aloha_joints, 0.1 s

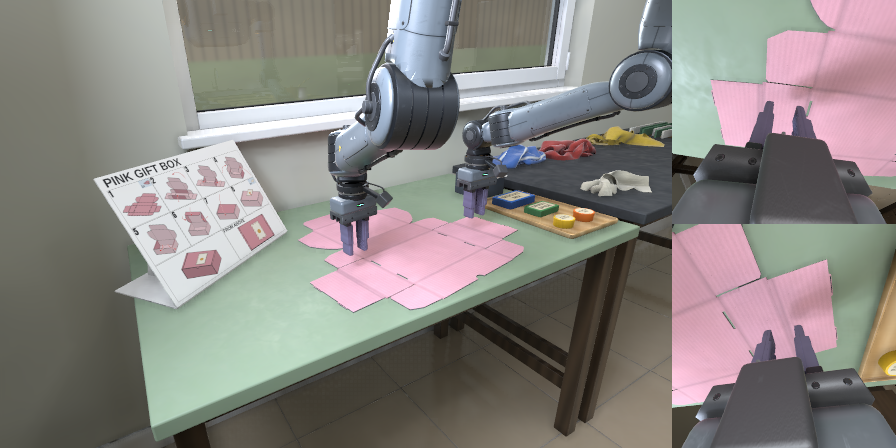R joints -2 -1 -5 77 4 -75 1, 396 -209 56, 0 0 -100, 0 -100 0, 30. L joints 0 6 -15 77 -22 -73 41, 389 172 57, 0 0 -100, 9 -100 0, 30. Torso joints 658. Base. Camera -327 589 446, 82 -43 -37, -48 -88 -6
[-0.005, 0.109, -0.260, 1.336, -0.381, -1.278, 0.720, 0.31, -0.041, -0.020, -0.086, 1.341, 0.071, -1.302, 0.017, 0.32, 0.658, 0.000, 0.000, 0.000]

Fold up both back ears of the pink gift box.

[0.067, 0.121, -0.172, 1.263, -0.456, -1.274, 0.645, 0.31, 0.033, -0.017, -0.045, 1.280, 0.047, -1.313, 0.000, 0.32, 0.658, 0.000, 0.000, 0.000]
